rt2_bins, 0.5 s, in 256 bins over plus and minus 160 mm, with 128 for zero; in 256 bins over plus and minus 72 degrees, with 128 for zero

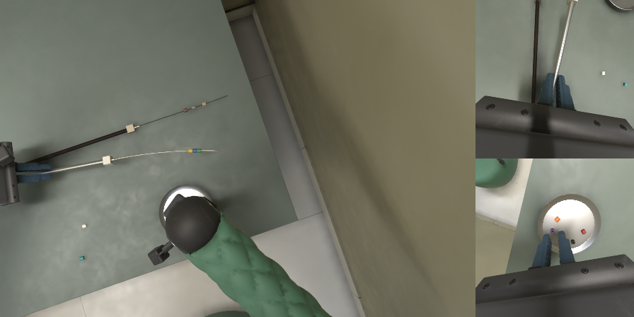R 617 227 799, -4 5 -100, 35 93 3, 14. L 632 546 823, 20 -45 -87, -91 -41 0, 7. Camera 688 167 1677, 8 1 -100, 25 -97 1

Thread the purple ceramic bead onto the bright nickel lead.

0 128 128 127 126 126 129 222 128 128 128 128 128 128 255
